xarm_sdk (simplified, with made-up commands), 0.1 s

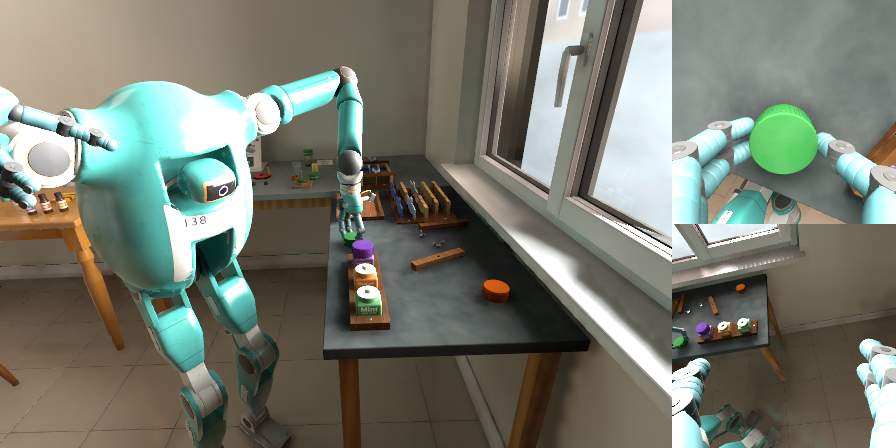R 319 -265 427, 57 52 -64, 59 -80 -13, 126, tips 0 -75 146, 12 74 147, -12 74 147. L 236 392 28, 0 0 -100, 91 -40 0, 51, tips 0 35 146, 12 -33 147, -12 -33 147. Base. Camera 851 -380 523, -60 68 -41, 76 64 -5
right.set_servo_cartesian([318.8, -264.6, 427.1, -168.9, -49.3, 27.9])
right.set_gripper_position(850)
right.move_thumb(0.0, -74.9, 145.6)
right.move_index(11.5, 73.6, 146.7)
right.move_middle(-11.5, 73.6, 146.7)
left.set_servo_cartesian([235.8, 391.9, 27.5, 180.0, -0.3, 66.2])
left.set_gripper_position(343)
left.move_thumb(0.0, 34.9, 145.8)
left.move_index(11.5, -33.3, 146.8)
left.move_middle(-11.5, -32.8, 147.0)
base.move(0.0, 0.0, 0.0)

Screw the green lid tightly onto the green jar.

right.set_servo_cartesian([318.7, -264.7, 427.2, -168.9, -49.4, 27.9])
left.set_servo_cartesian([241.5, 388.1, 61.5, 179.9, -0.3, 68.7])
left.set_gripper_position(221)
left.move_thumb(0.0, 12.0, 139.2)
left.move_index(11.5, -16.5, 142.8)
left.move_middle(-11.5, -17.0, 143.0)
base.move(-0.2, 0.1, 0.0)
